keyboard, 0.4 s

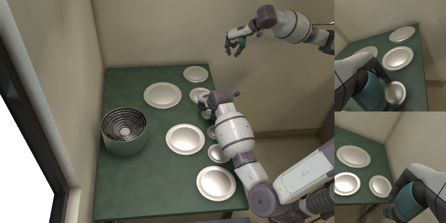R 344 928 1303, 0 100 0, -90 0 43, 4, tips 21 41 153, 24 75 155, 8 54 93. L 207 1114 1056, 11 99 9, 56 1 -83, 37, tips 21 -19 153, 22 -98 154, 9 -54 88. Base. Camera 1141, 0 72 69, 100 0 0

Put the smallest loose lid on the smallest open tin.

L> r2 x19 thumb 0 -1 0 index 0 1 0
